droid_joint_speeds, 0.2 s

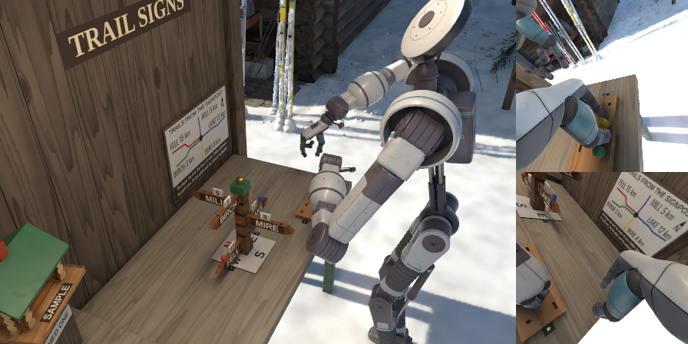R joints 67 74 -86 122 44 -38 35, 532 -281 154, 0 0 -100, 87 50 0, 22, tips 22 29 153, 22 88 155, 9 54 93. L joints 38 22 -71 113 22 -64 18, 409 -171 43, 0 0 -100, -51 86 0, 16, tips 21 -33 153, 23 -84 155, 9 -54 93. Torso joints 552. Base. Camera -112 1559 1347, 38 -74 -56, -90 -43 -3

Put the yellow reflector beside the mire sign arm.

[0.00, 0.00, 0.00, 0.00, 0.00, 0.00, 0.00, 0.82, 0.000, 0.000, 0.000, 0.000, 0.000, 0.000, 0.000, 0.000, 0.000, 0.00, 0.00, 0.00, 0.00, 0.00, 0.00, 0.00, 0.92, 0.001, -0.012, 0.000, 0.003, 0.015, 0.000, 0.000, 0.000, 0.000, 0.000, 0.000, 0.000, 0.00]
